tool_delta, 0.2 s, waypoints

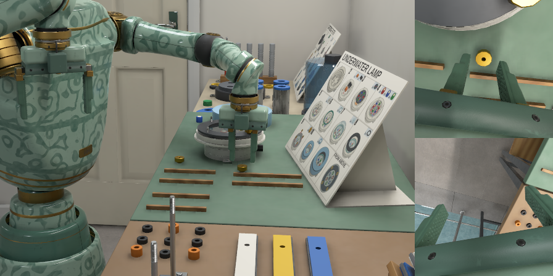R -287 282 1159, -1 100 0, 91 1 41, 110. L 87 461 1428, 0 100 0, 98 0 -20, 38. Base. Camera 1319, 0 28 96, 100 0 0

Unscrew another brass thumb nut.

R500500500 L504500462500499552500 B500500500
